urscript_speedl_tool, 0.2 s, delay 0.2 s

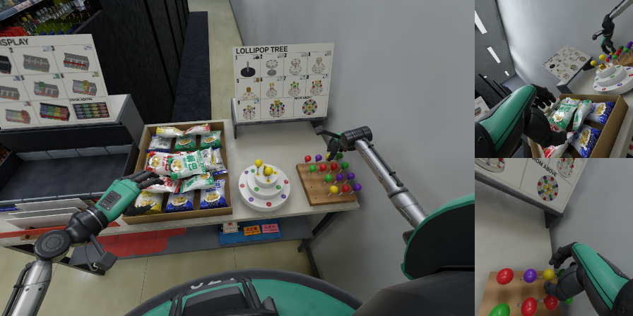R 378 599 512, 0 100 0, 40 0 92, 35, tips 15 22 124, 24 72 125, 7 72 125, -10 40 66, -21 39 59. L -237 489 268, 26 82 50, -40 57 -72, 64, tips 15 -7 124, 21 -86 125, 4 -86 125, -12 -87 121, -27 -89 109. Base. Camera 676, 0 77 63, 100 0 0

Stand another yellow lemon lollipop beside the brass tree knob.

speedl(in_tool([0.000, 0.001, 0.008, 0.00, 0.00, 0.00]), a=5) # right
rq_move(216) # right
set_thumb([0.000, 0.016, 0.000]) # right
set_index([0.000, -0.020, 0.000]) # right
set_middle([0.000, -0.015, 0.000]) # right
set_ring([0.000, 0.000, 0.000]) # right
set_little([0.000, 0.000, 0.000]) # right
speedl(in_tool([0.000, 0.000, 0.000, 0.00, 0.00, 0.00]), a=5) # left
rq_move(87) # left
set_thumb([0.000, 0.000, 0.000]) # left
set_index([0.000, 0.000, 0.000]) # left
set_middle([0.000, 0.000, 0.000]) # left
set_ring([0.000, 0.000, 0.000]) # left
set_little([0.000, 0.000, 0.000]) # left
set_base([0.000, 0.000, 0.00])
